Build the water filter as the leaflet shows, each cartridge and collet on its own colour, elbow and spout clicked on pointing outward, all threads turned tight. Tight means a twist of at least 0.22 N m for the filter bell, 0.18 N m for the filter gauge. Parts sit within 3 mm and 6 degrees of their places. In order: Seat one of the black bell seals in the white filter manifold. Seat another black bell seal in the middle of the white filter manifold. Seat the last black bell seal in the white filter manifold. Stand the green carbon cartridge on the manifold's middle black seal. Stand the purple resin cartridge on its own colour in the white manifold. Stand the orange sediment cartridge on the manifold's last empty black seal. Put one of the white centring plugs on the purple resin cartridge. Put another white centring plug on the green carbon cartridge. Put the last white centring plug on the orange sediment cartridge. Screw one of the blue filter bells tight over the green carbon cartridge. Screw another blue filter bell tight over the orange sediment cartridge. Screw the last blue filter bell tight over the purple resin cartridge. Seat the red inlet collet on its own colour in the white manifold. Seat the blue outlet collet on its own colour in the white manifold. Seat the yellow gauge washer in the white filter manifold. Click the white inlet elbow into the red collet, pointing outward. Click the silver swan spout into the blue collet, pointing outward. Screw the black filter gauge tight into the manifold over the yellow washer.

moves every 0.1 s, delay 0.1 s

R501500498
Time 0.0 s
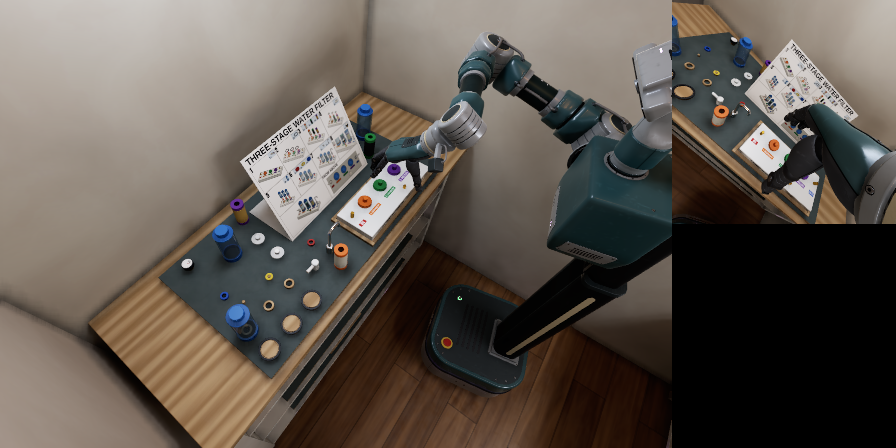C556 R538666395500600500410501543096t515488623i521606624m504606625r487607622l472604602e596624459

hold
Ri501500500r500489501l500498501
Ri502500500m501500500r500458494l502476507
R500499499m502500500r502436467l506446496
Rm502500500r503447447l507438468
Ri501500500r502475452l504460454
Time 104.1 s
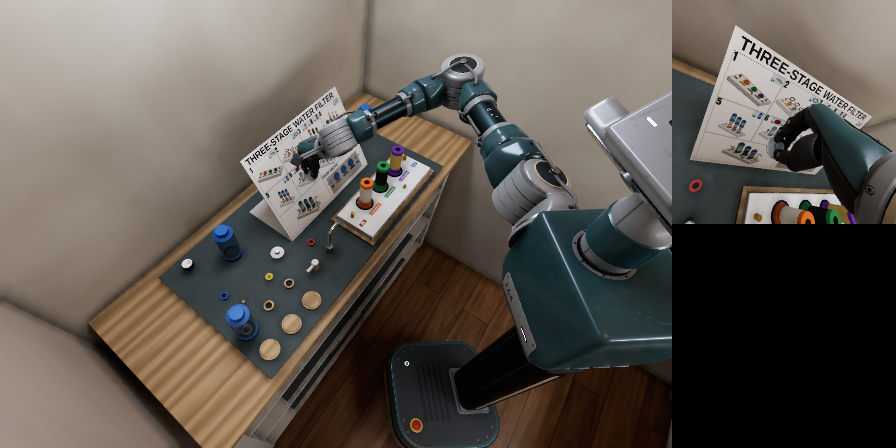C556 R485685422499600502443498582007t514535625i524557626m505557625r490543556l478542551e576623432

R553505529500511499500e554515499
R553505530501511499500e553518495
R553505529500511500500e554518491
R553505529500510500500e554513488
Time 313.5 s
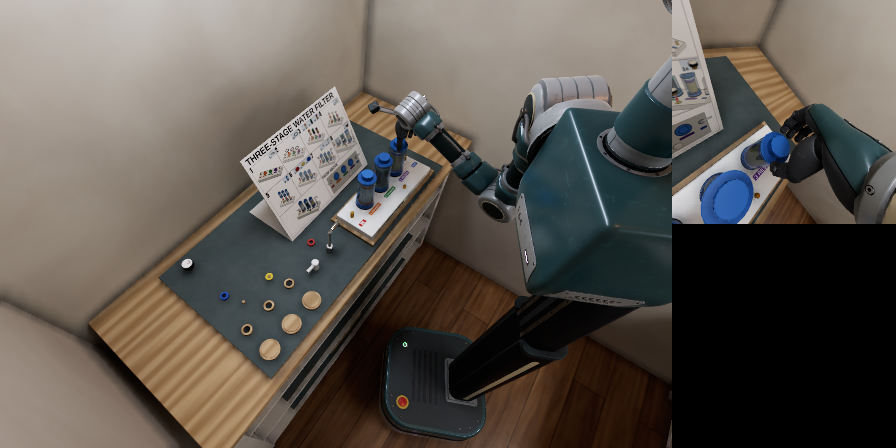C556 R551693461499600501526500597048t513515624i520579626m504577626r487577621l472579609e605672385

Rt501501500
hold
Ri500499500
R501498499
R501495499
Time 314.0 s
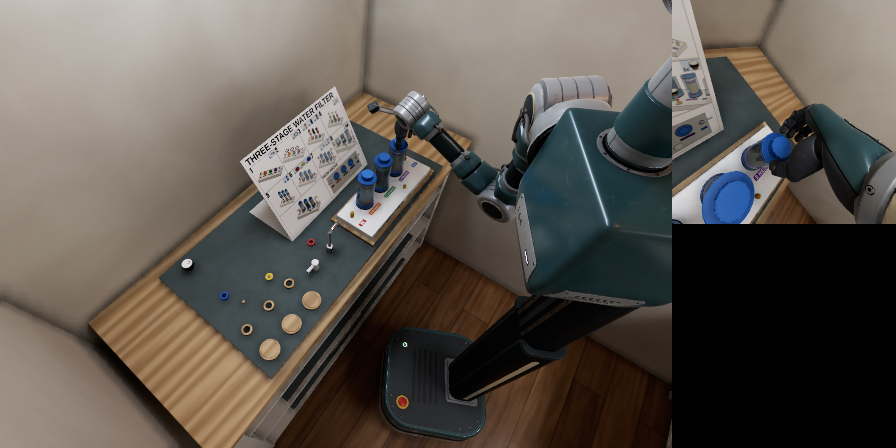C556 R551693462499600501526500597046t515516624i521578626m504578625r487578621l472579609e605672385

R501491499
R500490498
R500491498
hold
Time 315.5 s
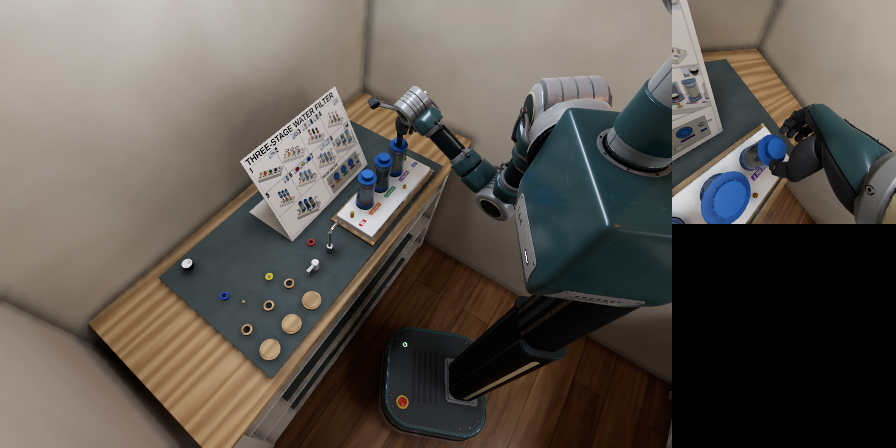C556 R551690462499600501526500597046t515516624i521577626m504577625r487578621l472579609e604671386

Rt500476499i495524498m501471462r502465466l506463480
Rt501479498i496518497m501481460r503471452l506463462
Ri498510497m500493476r501487461l502478457
Ri498504499r501498478
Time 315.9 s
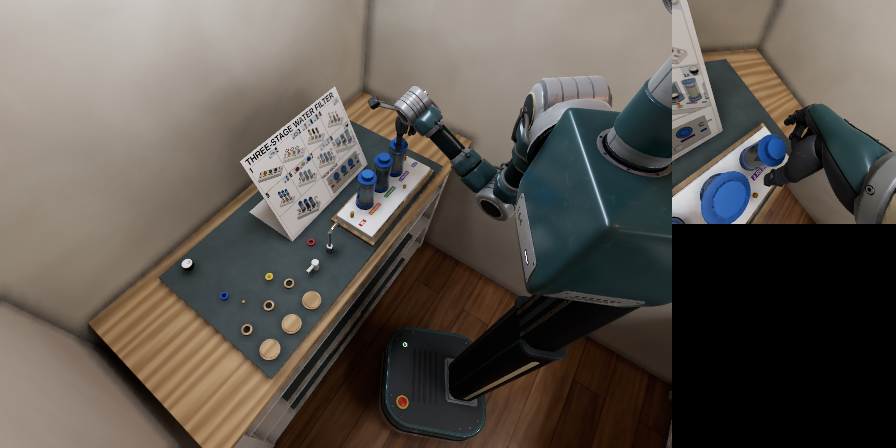C556 R551690462499600501526500597065t515494624i517602625m505546588r489542589l477544591e604671386

Rm501499494l501501487
R501499499t500503501r500500497
R501492499t500510501i500495501l501500497
R501480499499500499500t500515501i500489502m500500499r500500499
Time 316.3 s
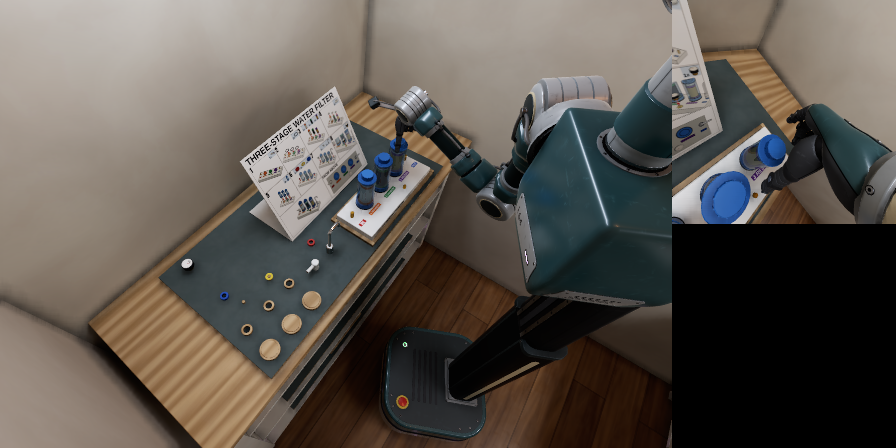C556 R551689462499600501526500597070t515490624i515605624m506544575r490540567l478539561e604671386

R500478499t500513499i500485499
R500487499t500509495i500486495
Rt500509489i500488489
Rt500511484i501488484
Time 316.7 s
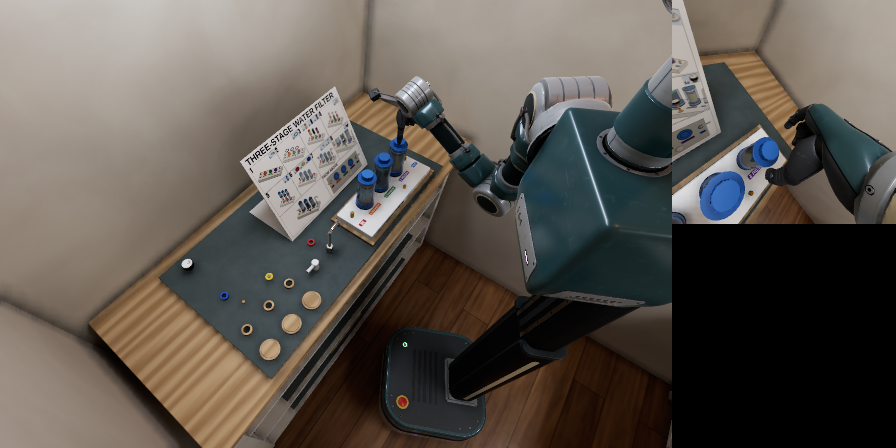C556 R551683462500600500526500597046t516505623i515589624m506544574r490540566l479539559e603671389

Rt500510486i501490487
Rt500511492i501490493
R500499499500499500500t500504498i500499501m500500499
R496500498500498500500t500501499i500499500m500500499
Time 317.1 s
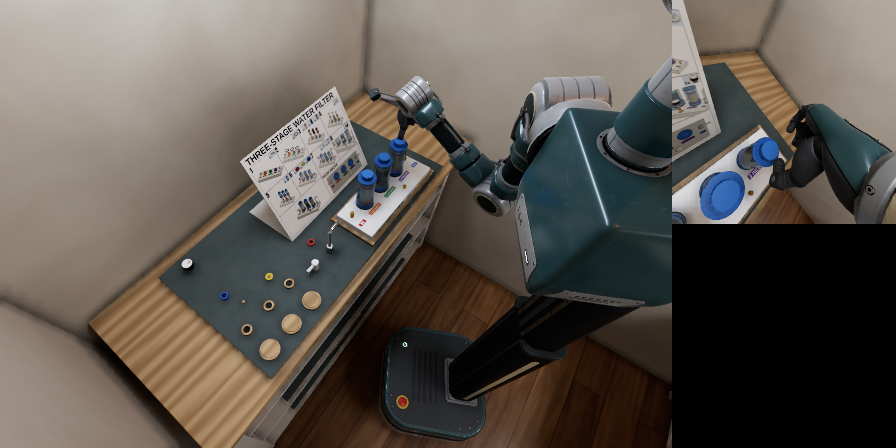C556 R551683462500600500526500597027t516517607i516575608m506544574r490540566l479539559e603671389

R488500496499494500500t501503499i501498499m499500500
R477501492498490501500i501496498m500500501e495498507
R466500489497484502500t501507498i502490497m500500499r500500499l500500499
R455500484497479502500t500498500i500499500m501500500r499500500l500500501
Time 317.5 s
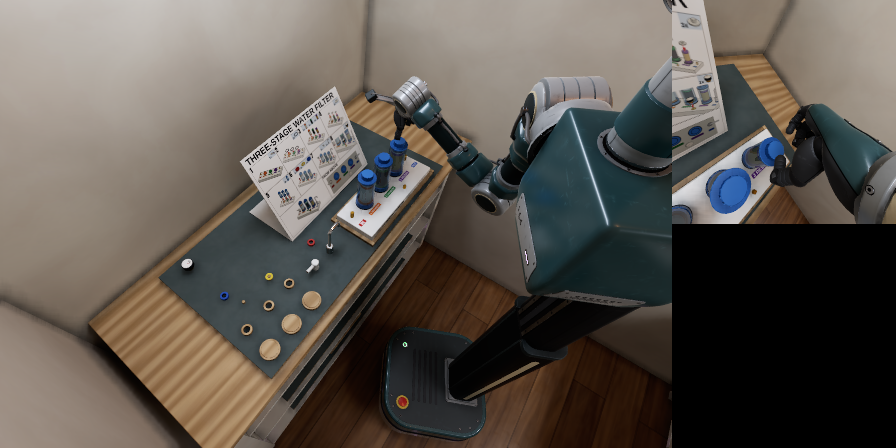C556 R546684460500600498518502598021t517522606i517572607m506544574r490540566l479539559e602671390

R446499479496474502500t500499500i500498500r500501500l500500501
R438498473496470502500t500499501i499504501m500500501r500500501l500500501e481496513
R433496466496466503500e480495516
R430495459497462503500e479494517
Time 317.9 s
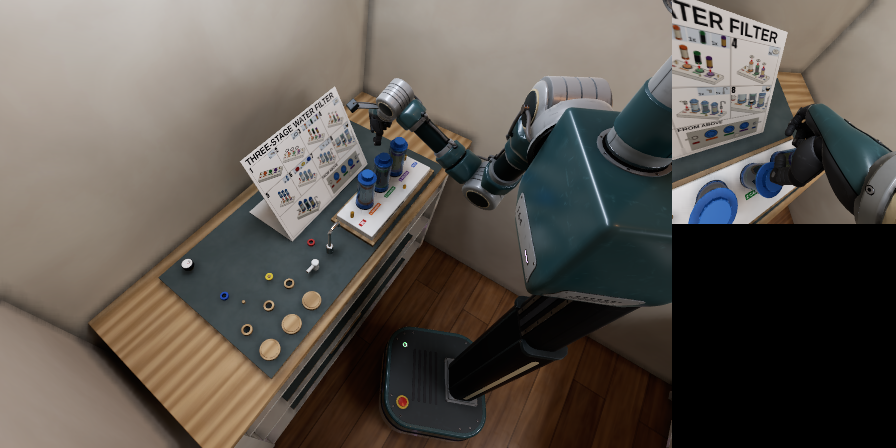C556 R526684452499600493485507599019t517522606i517569607m507544574r490541566l479539560e595670394

R430493451498458503500e476493517
R431491444498455503500e474490517
R434490437499453503500e473488518
R440490432500451504500e473486519
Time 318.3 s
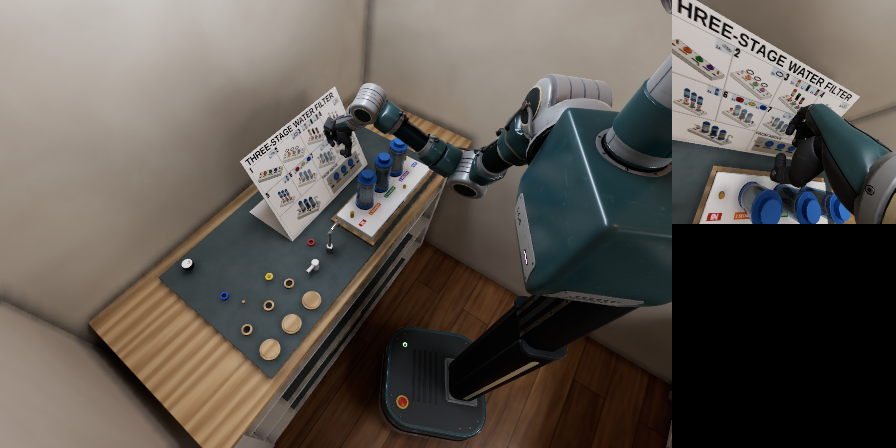C556 R498682434502599489435510575019t517523606i517571607m506544574r490540566l479539560e585667400

R448491429501451504500e473485520
R458493428502451504500e474483521
R467496429502451503500e474480521
R477499432502452503500e475478521
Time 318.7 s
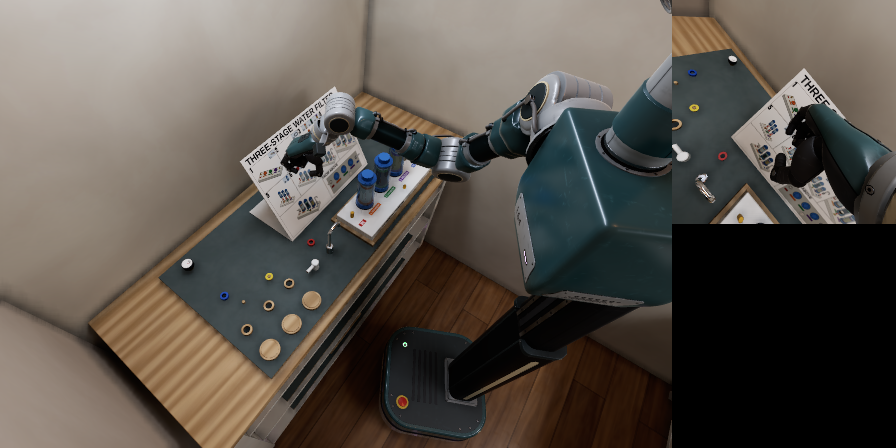C556 R477679407506600493402507519019t517523606i517571607m506544574r490540566l479539560e574661408

R485502438501455502500e476476521
R493506445501458502500e479474521
R500509454500461502500e481473521
R506512463500464501500e484472520
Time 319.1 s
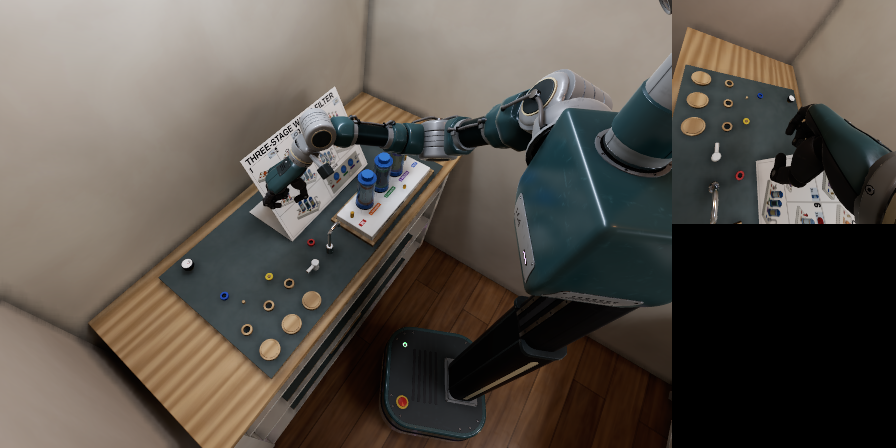C556 R470680383506600500409505458019t517523606i517571607m506544574r490540566l479539560e564651416

R509514472499468501500e485472519
R510515482498472501500e487471518
R512516491498476500500e490472518
R512515499498481500500e492473516
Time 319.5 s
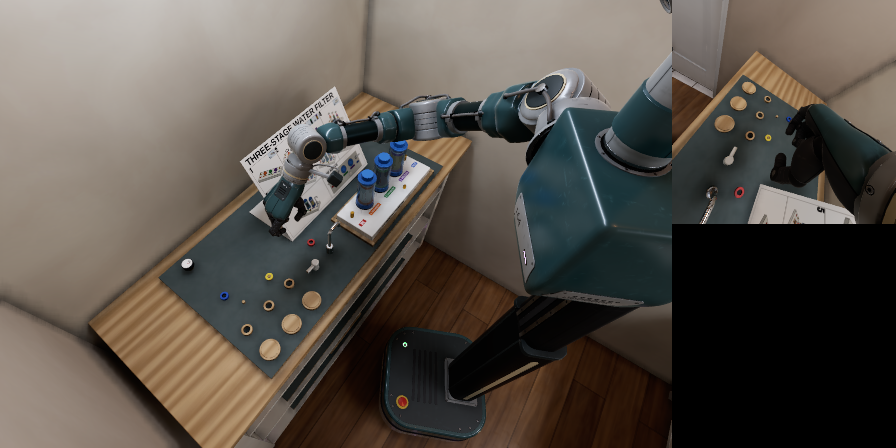C556 R473686372505600502437504423019t517523606i517571607m506544574r490540566l479539560e558640423

R511515505498485500500e494474515
R510514510498488501500e496475514
R509513515498490501500e498476513
R508512518499493501500e499478511
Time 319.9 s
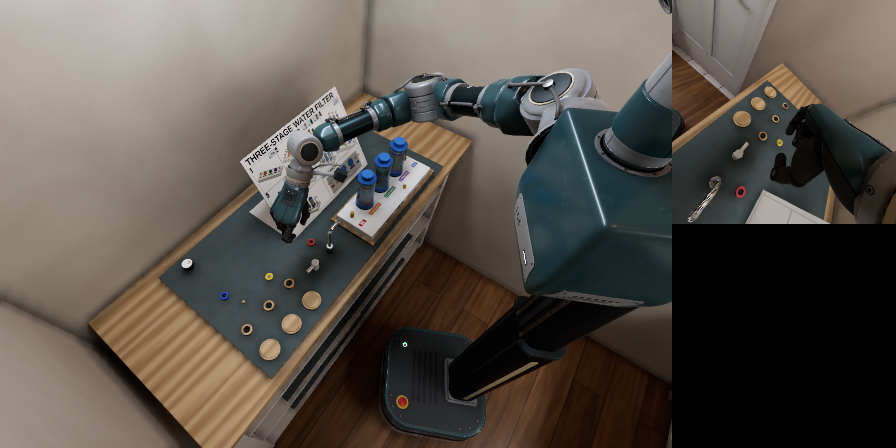C556 R477692373504600500456502410019t517523606i517571607m506544574r490540566l479539560e555630430

R507511520499496501500e500481509
R507509521500498501500e501482509
R505507520500499502500e502485508
R504506519e502488506
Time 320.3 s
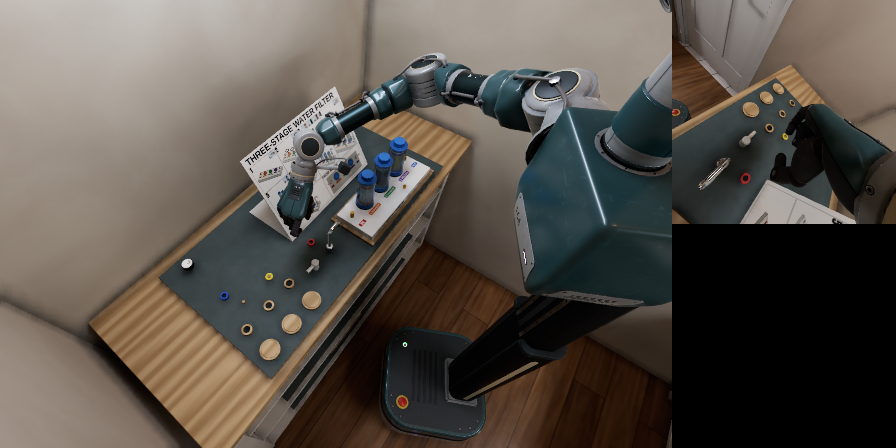C556 R479697383503600499462500407019t517523606i517571607m506544574r490540566l479539560e555620435

R504505516e502491504
R503503513501500501500e501492503
R502502509e500495502
R502501506501500501500e501497502
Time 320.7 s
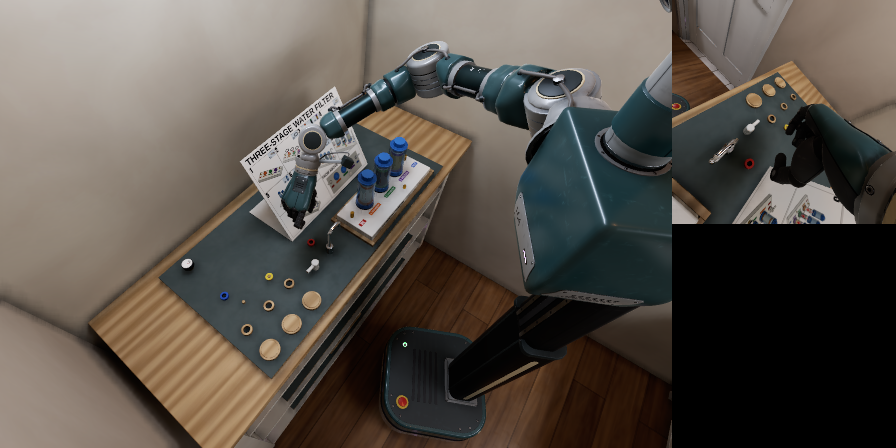C556 R480699389501600499463500407019t517523606i517571607m506544574r490540566l479539560e556617436

Re501499501
hold
hold
hold
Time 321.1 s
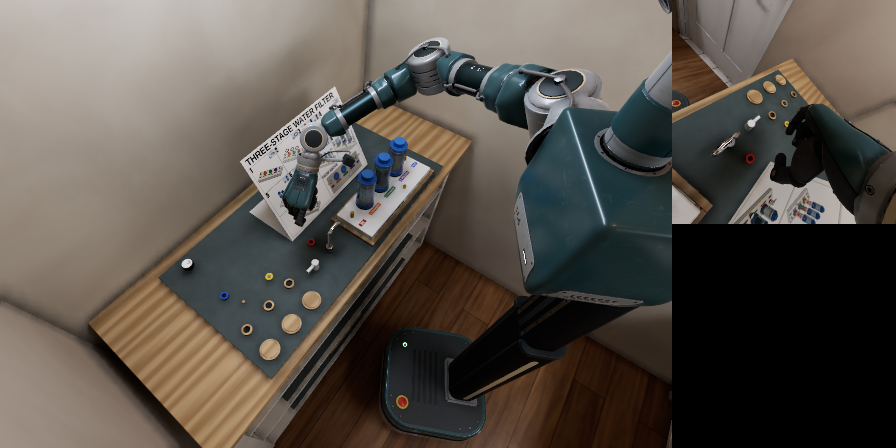C556 R481699391500600500463500407019t517523606i517571607m506544574r490540566l479539560e556616437

hold
R501498499
R501499499
R500513499
R500533499
R501550498
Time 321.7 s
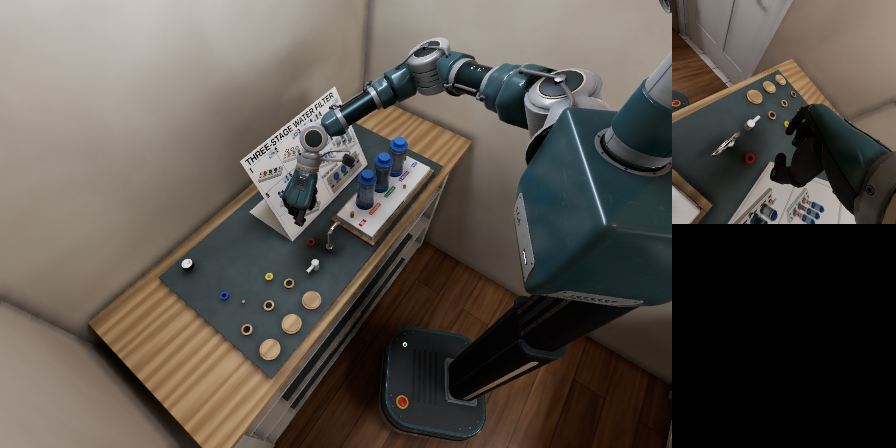C556 R480702391500600500463500407019t517523606i517571607m506544574r490540566l479539560e555619435

R500556498500500501500e490531480
R501556498e490532477
R501550499e491530476
R501537499e493525480
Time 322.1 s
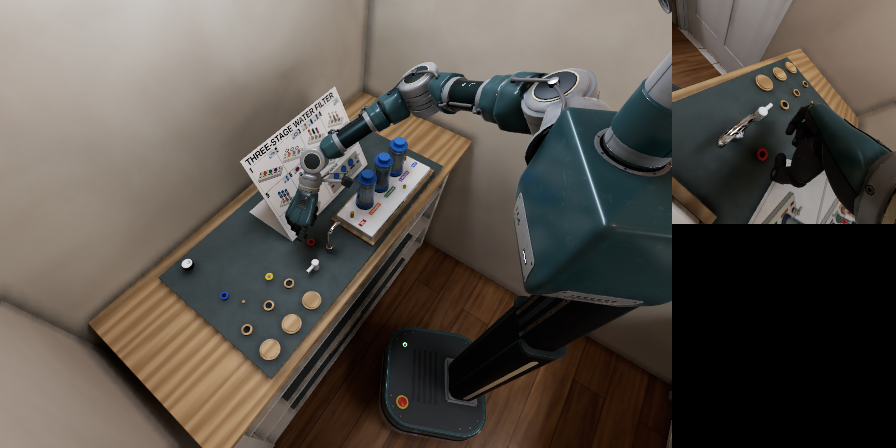C556 R480722391500600500463500407019t517523606i517571607m506544574r490540566l479539560e552628429

R501523499e495516486
R501510499
hold
hold
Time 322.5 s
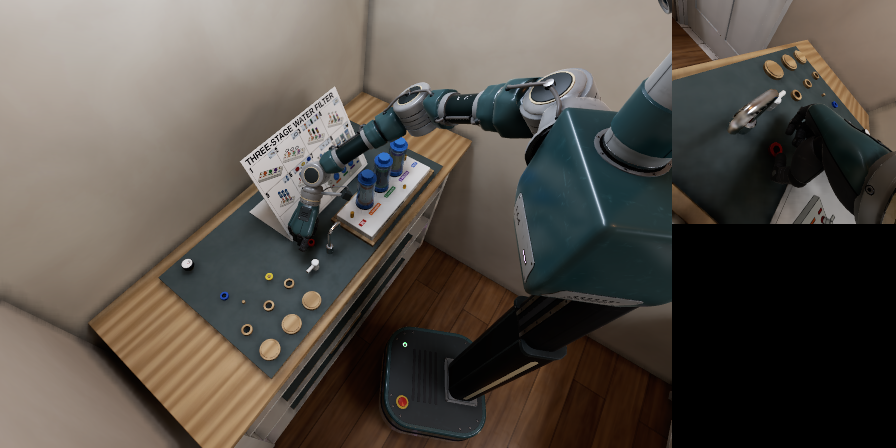C556 R480733391500600500463500407019t517523606i517571607m506544574r490540566l479539560e550635423

R501499499500500500500
hold
hold
hold
R502503501
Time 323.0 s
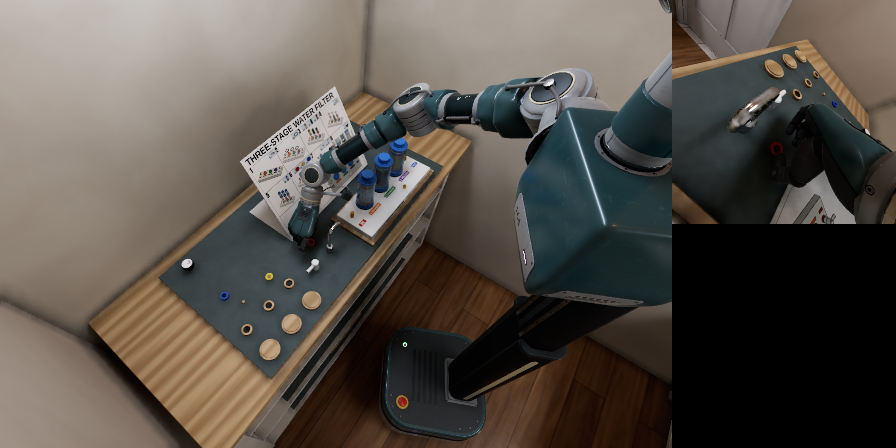C556 R480733391500600500463500407019t517523606i517571607m506544574r490540566l479539560e550635423

R502508503
R502511502
R501511500
R501510499
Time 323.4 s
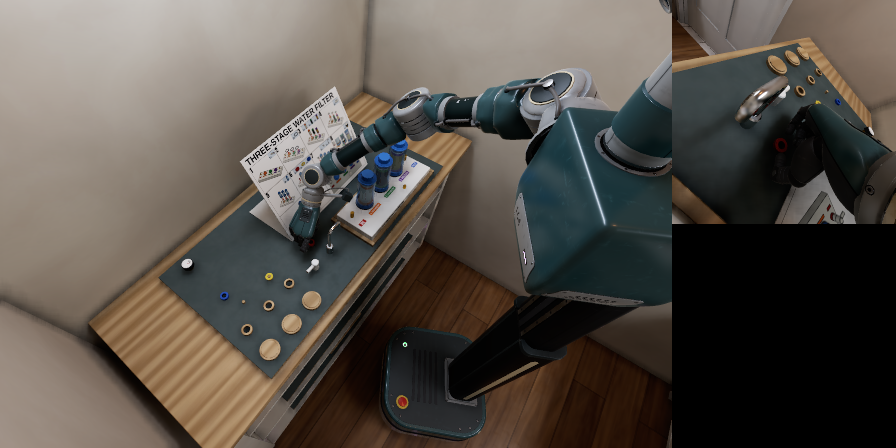C556 R481736392500600500463500407019t517523606i517571607m506544574r490540566l479539560e550637421

R501509499
hold
Ri500500501
hold
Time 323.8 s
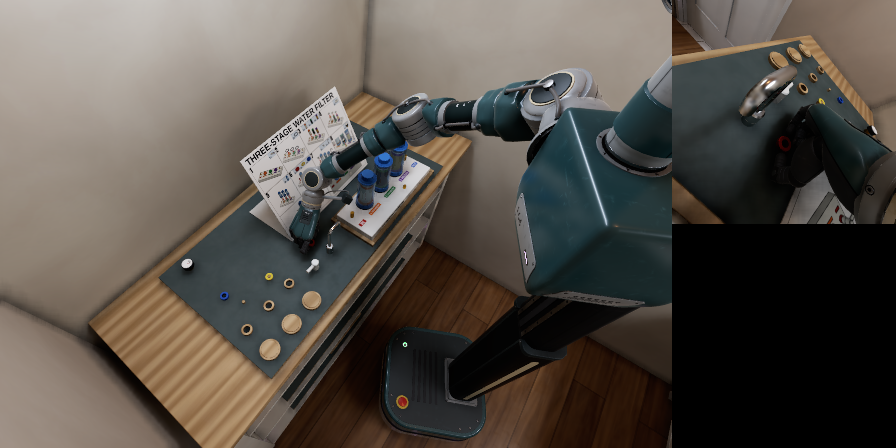C556 R481739392500600500463500407019t517523606i517571607m506544574r490540566l479539560e550639419

Rt500499501
hold
Rt499499501
hold
Rt500504501i500496501
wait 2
Rt500504500i501495500
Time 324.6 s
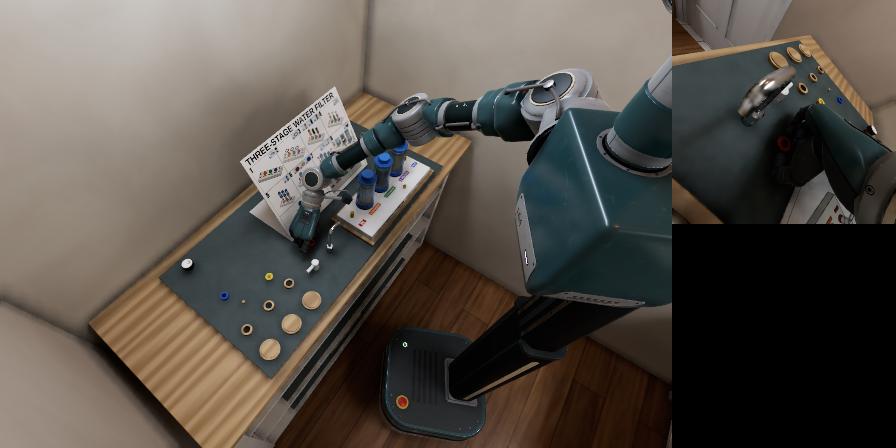C556 R481738392500600500463500407017t517524607i517568608m506544574r490540566l479539560e549639419

hold
Rt500502500i501495500
Rt499498500i500495500
hold
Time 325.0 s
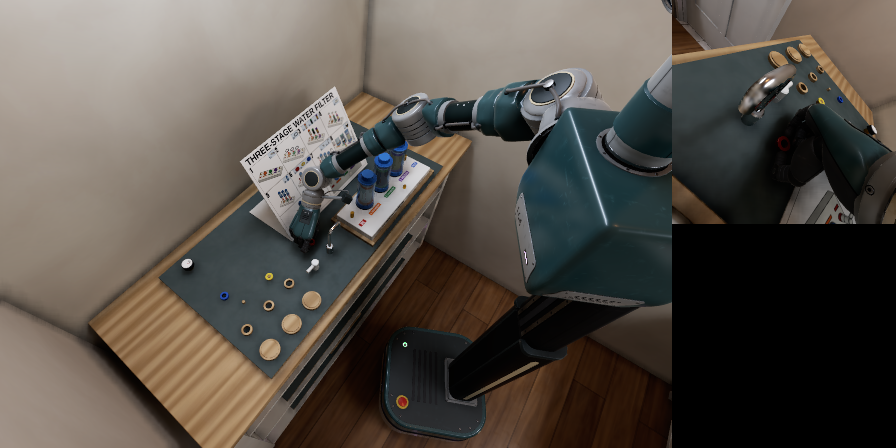C556 R481739392500600500463500407013t518526606i518564607m506544574r490540566l479539560e549639419

Ri500496501
Ri500496501
Ri500496501
Ri501495500
